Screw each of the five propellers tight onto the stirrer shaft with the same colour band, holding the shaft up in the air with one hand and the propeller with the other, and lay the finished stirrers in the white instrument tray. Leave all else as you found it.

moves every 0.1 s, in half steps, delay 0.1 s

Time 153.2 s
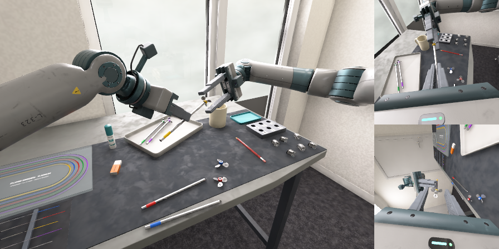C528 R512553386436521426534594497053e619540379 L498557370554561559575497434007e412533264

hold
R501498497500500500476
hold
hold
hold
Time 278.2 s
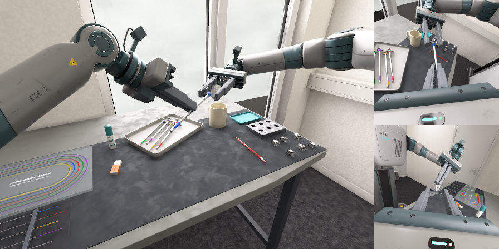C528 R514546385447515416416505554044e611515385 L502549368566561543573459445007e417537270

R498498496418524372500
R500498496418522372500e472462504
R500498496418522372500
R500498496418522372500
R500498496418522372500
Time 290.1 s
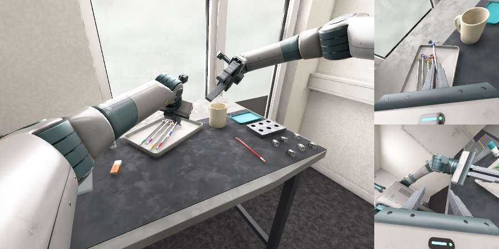C528 R520545394446515417466586537076e606508386 L487586423503572569594522472007e449539299

L501534497
L501546497499498503500
L501546497
L501536497
L501526497
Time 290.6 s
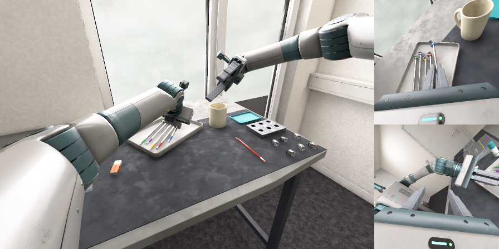C528 R520545395446515417466586537076e606508386 L488592423502573569593523473007e451542299

hold
L498506496500500500511
hold
hold
hold
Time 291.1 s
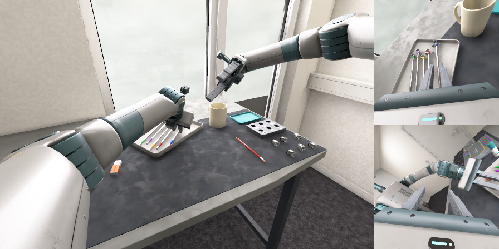C528 R520545394446515417466586537076e606508386 L488596423502573568593523473018e452543299

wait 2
L503476494
L505452488
L506422478
L503404469500500500540
L499386462500500500540
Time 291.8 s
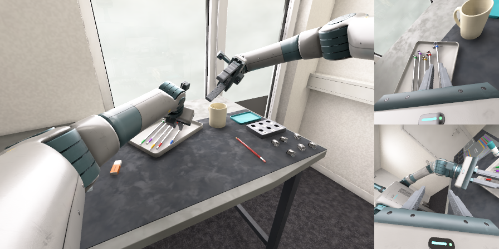C528 R520545395446514417466586537076e606508386 L488591422502573568594523473018e450541299

L495380455500500500528e451440490
L495384455
L494396455
L496414463
L496432472
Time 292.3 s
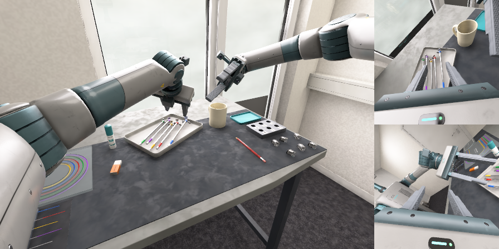C528 R520545394446515417466586537076e607508386 L488569415502573569593523473061e441531297

L499456482
L499476489
hold
hold
hold
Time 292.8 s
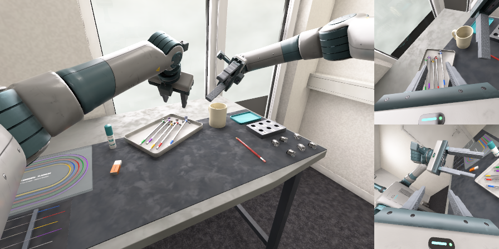C528 R520545394446515417466586537076e607508386 L487561411502573569593523473061e438526296

hold
hold
hold
hold
hold
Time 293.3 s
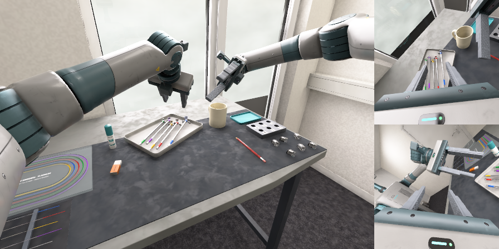C528 R520545394446515417466586537076e607508386 L487561411502573568593523473061e438526296

hold
hold
hold
hold
hold
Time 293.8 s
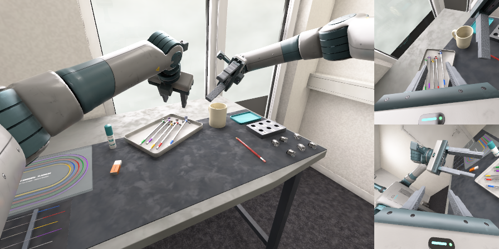C528 R520545394446515417466586537076e607508386 L487561411502573568593523473061e438526296

done
